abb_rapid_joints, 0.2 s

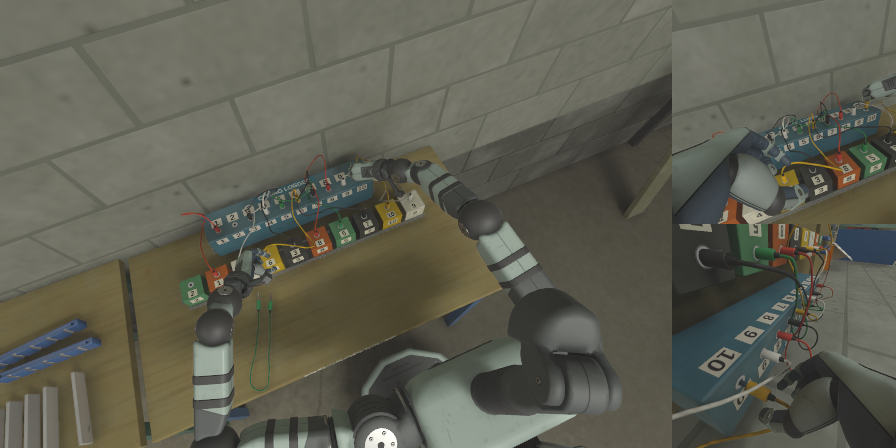R joints 110 -9 -6 49 -29 -2 -70, 757 -48 966, 75 -13 -65, 17 99 -1, 16, tips 13 20 105, 12 60 105, 6 37 62, -8 34 55. L joints 117 79 88 106 61 -11 -34, 509 308 1078, 9 -58 -81, -99 -14 -1, 16, tips 13 -20 104, 13 -60 105, 5 -37 62, -8 -34 56. Torso joints 701. Base. Camera 119 223 1915, 45 -12 -89, -37 -93 -6
T_ROB_R: MoveAbsJ [110.4,-8.9,-5.8,49.0,-28.7,-2.4,-69.5], vmax, fine, tool0;
T_ROB_R: g_MoveTo 15.6;
T_ROB_R: Set_thumb [13.0,19.8,104.6];
T_ROB_R: Set_index [12.5,59.6,105.2];
T_ROB_R: Set_middle [5.5,36.5,61.8];
T_ROB_R: Set_ring [-8.1,34.0,55.3];
T_ROB_L: MoveAbsJ [116.7,78.8,88.4,106.4,61.3,-10.6,-34.4], vmax, fine, tool0;
T_ROB_L: g_MoveTo 16.0;
T_ROB_L: Set_thumb [12.9,-19.5,104.3];
T_ROB_L: Set_index [13.0,-59.6,105.4];
T_ROB_L: Set_middle [5.4,-36.7,62.4];
T_ROB_L: Set_ring [-8.3,-34.1,55.7];
Set_torso [700.9];
Set_base [0.0,0.0,0.0];

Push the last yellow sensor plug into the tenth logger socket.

T_ROB_R: MoveAbsJ [109.6,-8.9,-5.6,47.3,-28.5,-3.3,-69.2], vmax, fine, tool0;
T_ROB_R: g_MoveTo 10.9;
T_ROB_R: Set_thumb [13.0,24.8,104.6];
T_ROB_R: Set_index [12.5,55.6,105.2];
T_ROB_R: Set_middle [5.5,36.5,62.0];
T_ROB_R: Set_ring [-8.2,33.7,54.5];
T_ROB_L: Set_thumb [12.9,-19.6,104.3];
T_ROB_L: Set_index [13.3,-60.0,105.6];
T_ROB_L: Set_middle [5.4,-36.7,61.9];
T_ROB_L: Set_ring [-8.3,-33.9,55.2];
Set_base [0.0,0.2,0.0];
